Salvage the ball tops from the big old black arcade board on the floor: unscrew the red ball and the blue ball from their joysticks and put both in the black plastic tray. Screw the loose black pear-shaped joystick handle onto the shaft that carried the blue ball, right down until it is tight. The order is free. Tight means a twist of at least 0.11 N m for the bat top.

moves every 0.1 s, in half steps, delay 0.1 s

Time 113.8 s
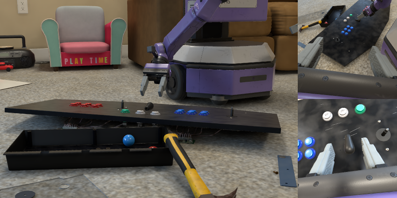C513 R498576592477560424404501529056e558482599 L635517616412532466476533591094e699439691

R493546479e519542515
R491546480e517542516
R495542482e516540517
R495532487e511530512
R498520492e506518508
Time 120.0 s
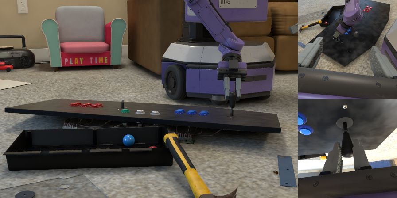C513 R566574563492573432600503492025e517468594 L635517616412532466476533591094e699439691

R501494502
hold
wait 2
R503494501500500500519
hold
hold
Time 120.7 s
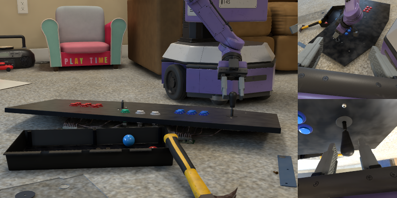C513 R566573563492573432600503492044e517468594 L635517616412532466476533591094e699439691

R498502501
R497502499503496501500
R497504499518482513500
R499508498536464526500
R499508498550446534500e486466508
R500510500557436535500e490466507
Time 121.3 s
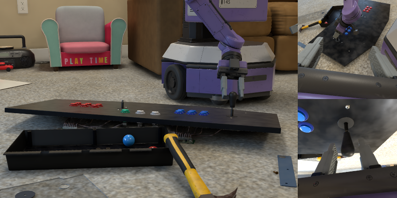C513 R566573563493576436600508498044e516466594 L635517616412532466476533591094e699439691

R500508500559432530500e497468506
R503508501559430525500e506474503
R503506501557430517500e507486501
R503504501551434511500
R501502502535454506500
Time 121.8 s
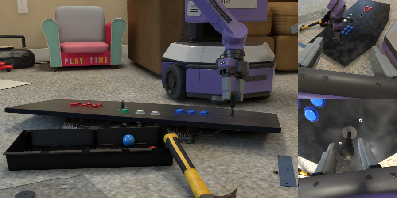C513 R566576563495596473581520555044e516460595 L635517616412532466476533591094e699439691

hold
hold
hold
hold
R500500500500500500460
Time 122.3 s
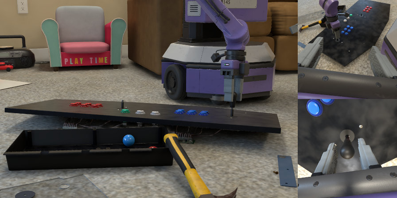C513 R566576563496599487567512573044e516460595 L635517616412532466476533591094e699439691

R500500500500500500460
R500500500500500500460
R500500500500500500490
R498500501499526498490
R498500501498572492490
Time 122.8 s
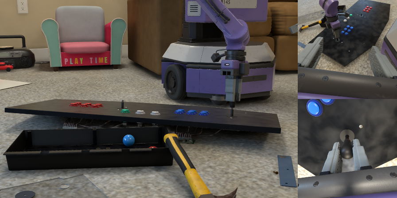C513 R566576563496599487568512573025e516460595 L635517616412532466476533591094e699439691

R498500501495616487500
R500500500495640482500
R500500500494646480500
R500500500494646480500
R500500500494646480500
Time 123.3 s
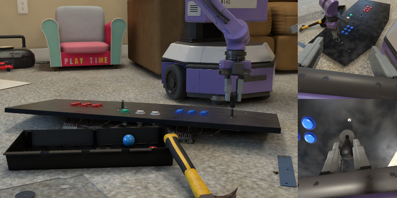C513 R566576563496599487600503494025e514462595 L635517616412532466476533591094e699439691

R500500500494646480500
R500500500494646480500
R500500500494646480500
R500500500494646480500
R500500500494646480500
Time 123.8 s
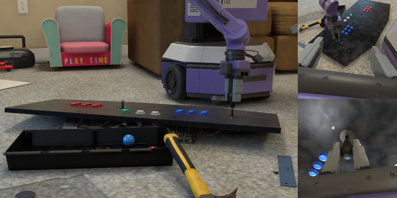C513 R566576563496599487540490409025e511466595 L635517616412532466476533591094e699439691

R500500500494646480500
R500500500494646480500
R500500500494648480500
R500500500494648480500e482526505
R502500499492646481500
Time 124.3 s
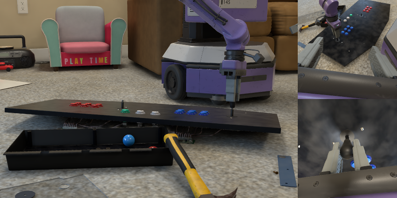C513 R566576563496599487436488425025e507470596 L635517616412532466476533591094e699439691

R500500500492646481500
R500500500492646481500
R500500500494646480500
R500500500494646480500
R502500499494646480500
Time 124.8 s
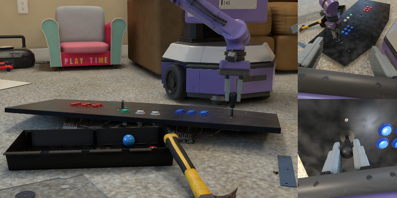C513 R566576563496599487403499524025e504474597 L635517616412532466476533591094e699439692

R500500500494646480500
R500500500494646480500
R500500500494646480500
R502500499492646481500
R502500499494620485500
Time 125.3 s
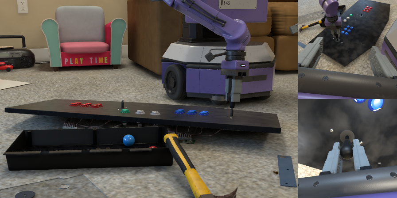C513 R566576563496599487477511597025e501479598 L635517616412532466476533591094e699439692

R500500500497574490500
hold
hold
hold
R500500500498500501515
hold
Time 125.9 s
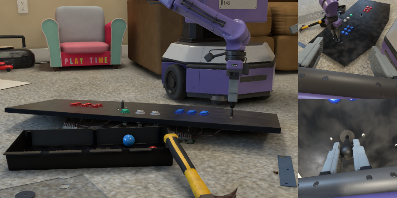C513 R566576563496599488521513597025e500481599 L635517616412532466476533591094e699439692

hold
hold
hold
hold
hold
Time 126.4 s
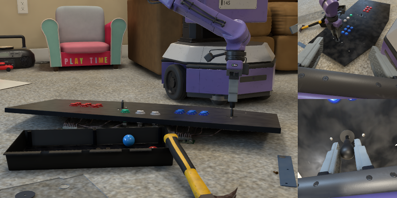C513 R566576563496599487521513597041e500481599 L635517616412532466476533591094e699439692

hold
R500500500500492500500
R500500500503452505500
R500500500504404512500
R500500500505368518500
R500500500506356520500e507484496
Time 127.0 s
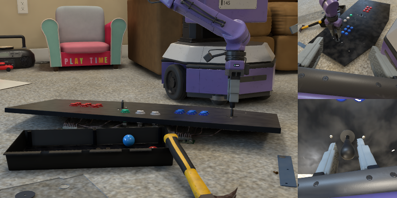C513 R566576563496599487497513599040e501480599 L635517616412532466476533591094e699439692

R500500500506354520500
R500500500506354520500
R500500500506354520500
R500500500506354520500
R500498500506354520500
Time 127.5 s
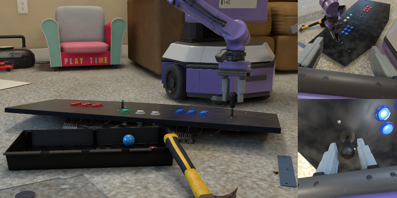C513 R566576563496599487410502543040e503476598 L635517616412532466476533591094e699439691

R500500500508354519500
R500498500508354519500
R500500500508354519500
R500498500505354518500
R500500500505354518500
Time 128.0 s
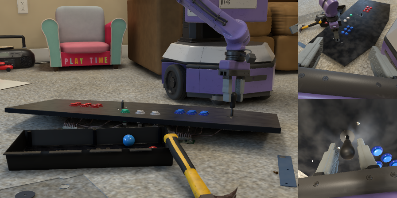C513 R566576563496599488421489439040e506471596 L635517616412532466476533591094e699439691

R500500500506354520500
R500500500506354520500
R500500500506354520500
R500500500508354519500
R500500500508354519500
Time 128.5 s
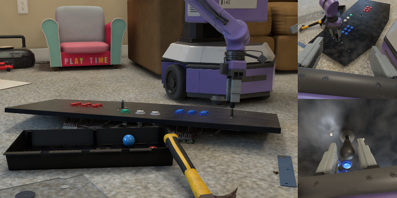C513 R566576563496599487519488403040e510467596 L635517616412532466476533591094e699439691

R500498500508354519500
R500500500506354520500
R500498500506354520500
R500500500506354520500
R500500500508354519500
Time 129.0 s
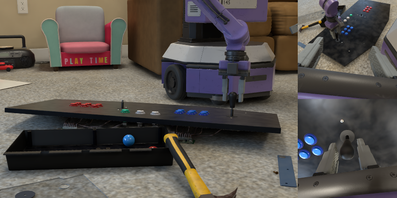C513 R566576563496599487596501473040e514463595 L635517616412532466476533591094e699439691

R500500500508354519500
R500500500507362517460
R500500500504402512500
R500500500501450506500
hold
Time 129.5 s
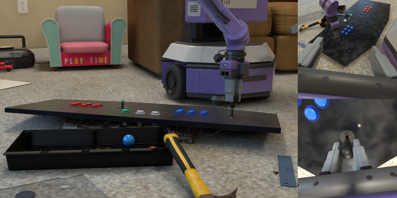C513 R566576563496599488572511568025e516460595 L635517616412532466476533591094e699439691

R500500500500506500500
R499500498497548495500
R499500498496596488500
R500500500493632483500
R500500500492644481500
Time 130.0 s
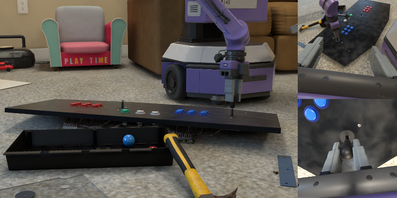C513 R566576563496599487583510555025e516461595 L635517616412532466476533591094e699439691

R500500500492646481500
R500500500494646480500e480520501
R499500498494646480500
R500500500494646480500
R500500500494646480500
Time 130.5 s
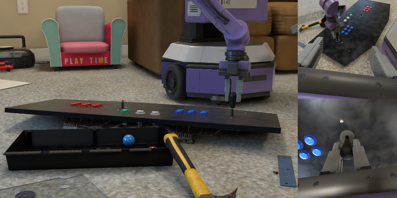C513 R566576563496599487588497452025e513464595 L635517616412532466476533591094e699439691

R500500500494646480500
R500500500494646480500
R500500500494646480500
R500500500494646480500
R500500500494646480500
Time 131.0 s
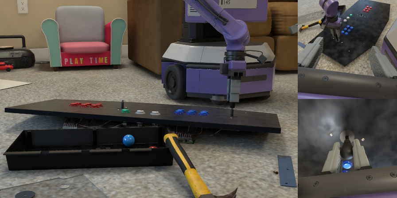C513 R566576563496599487497487401025e509468596 L635517616412532466476533591094e699439691

R500500500494646480500
R500500500494648480500
R500500500494648480500
R500500500494646480500
R500500500494646480500e483526507 Le499500498
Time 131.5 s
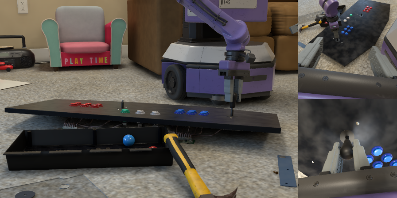C513 R566576563496599487409491460025e506472597 L635517616412532466476533591094e699439691

R500500500494646480500
R500500500494646480500
R502500499494646480500
R502500499494646480500
R502500499494646480500
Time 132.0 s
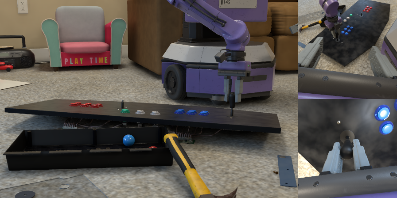C513 R566576563496599487422505562025e503477598 L635517616412532466476533591094e699439691

R500500500492646481500
R500500500492638481500
R500500500495598487500
hold
hold
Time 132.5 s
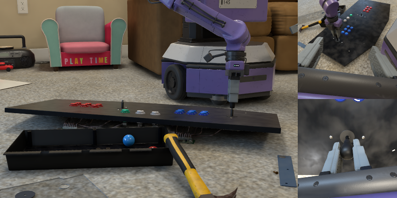C513 R566577563496599487514513598025e501481599 L635517616412532466476533591094e699439691

R502500499500502500500
hold
hold
R500500500
R500500500499500498515
